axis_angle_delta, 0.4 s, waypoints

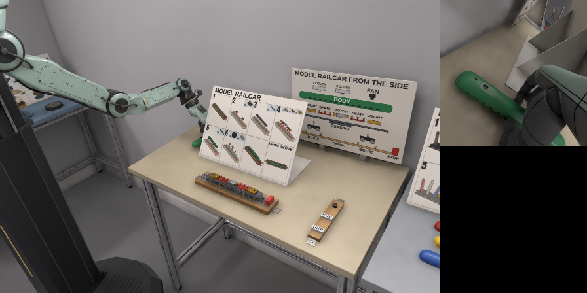R 457 548 7, 3 -1 -100, 92 -40 3, 17, tips 23 31 129, 23 80 130, 8 53 78, -14 50 69. Base. Camera 976 -675 723, -32 80 -51, 95 30 -12

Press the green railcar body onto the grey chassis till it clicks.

position: 0.0 0.0 0.4; gripper: 0.2; thumb: 0.1 0.9 -0.4; index: 0.2 -1.1 -0.4; middle: 0.0 0.0 -0.1; ring: 0.0 0.2 -0.2
